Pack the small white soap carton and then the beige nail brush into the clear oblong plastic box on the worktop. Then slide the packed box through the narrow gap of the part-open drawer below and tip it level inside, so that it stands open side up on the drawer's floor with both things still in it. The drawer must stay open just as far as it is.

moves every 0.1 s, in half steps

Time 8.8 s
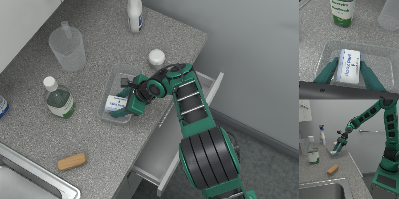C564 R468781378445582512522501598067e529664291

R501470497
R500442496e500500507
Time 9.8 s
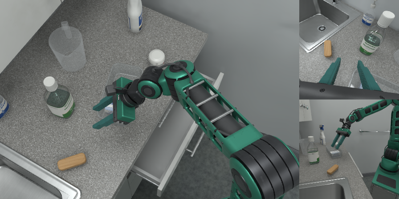C564 R453753352435576494491500600052e554657283

R441494395501470513500e436512503
R440506394500470512500
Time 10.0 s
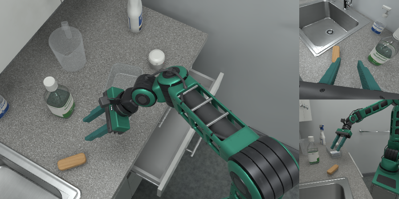C564 R447754341433573487480499598052e553657283

R444518401499474510500
R449530416498478508500
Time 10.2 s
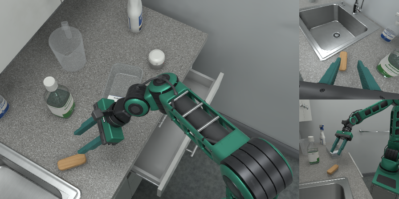C564 R441756332432571481471499596052e549657282

R460536440499486506500
R473536465499492503500
